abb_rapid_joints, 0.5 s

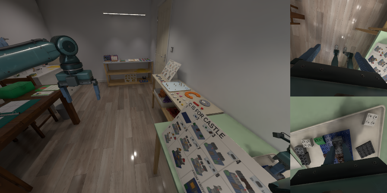R joints 69 109 -100 91 -82 60 -18, 210 -639 66, 1 0 -100, -5 -100 0, 24. L joints 108 31 -90 74 103 -103 44, 533 184 345, 0 0 -100, 0 -100 0, 110. Torso joints 400. Base. Camera 118 -17 572, 85 -16 -51, -19 -98 0
T_ROB_R: MoveAbsJ [69.2,109.1,-100.3,90.8,-82.3,59.6,-18.4], vmax, fine, tool0;
T_ROB_R: g_MoveTo 24.3;
T_ROB_L: MoveAbsJ [108.1,31.4,-90.0,74.3,102.6,-103.1,44.4], vmax, fine, tool0;
T_ROB_L: g_MoveTo 110.0;
Set_torso [400.2];
Set_base [0.0,0.0,0.0];

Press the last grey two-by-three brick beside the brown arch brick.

T_ROB_R: MoveAbsJ [68.7,107.6,-102.4,89.3,-81.5,57.3,-18.9], vmax, fine, tool0;
T_ROB_R: g_MoveTo 0.0;
T_ROB_L: MoveAbsJ [108.1,31.0,-90.0,74.0,102.5,-103.2,44.5], vmax, fine, tool0;
Set_base [-0.2,0.0,0.0];
